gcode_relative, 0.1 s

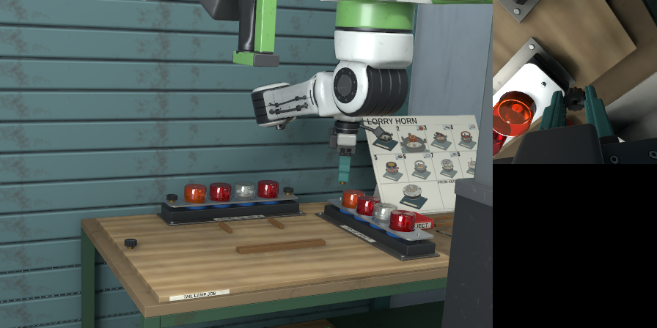R 838 -288 114, 1 0 -100, 86 -51 1, 26. Base. Camera -745 737 511, 89 -41 -20, -41 -91 5

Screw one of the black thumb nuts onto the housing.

G91 G1 X-5.5 Y4.2 Z2.0 A0.0 B-0.2 C3.8 S14.6
